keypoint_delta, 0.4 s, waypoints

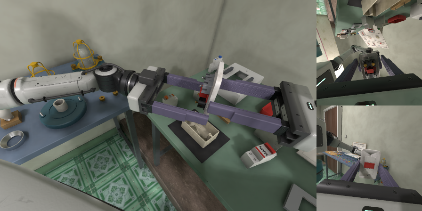R 123 219 227, -94 0 35, 35 0 94, 71. L 108 250 234, 94 0 -35, 35 0 94, 90. Base. Head 21 48. Camera 458, 0 74 67, 100 0 0

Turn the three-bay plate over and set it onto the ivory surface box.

R520487495509556503502556488 L452490514499524501499524501 B500500500
